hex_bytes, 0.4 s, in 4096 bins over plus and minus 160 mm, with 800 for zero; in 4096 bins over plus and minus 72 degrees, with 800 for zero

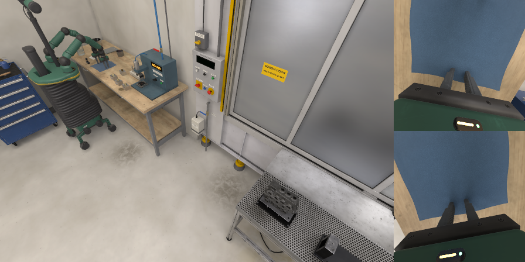R -1244 1328 2509, 0 100 0, 66 0 75, 29. L -1399 1328 2643, 0 100 0, -66 0 -75, 29. Base. Camera 1442, -1 72 69, 100 1 0

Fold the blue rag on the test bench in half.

8047F9804800800800D3E8008087FF7FB8017FFD33800800800
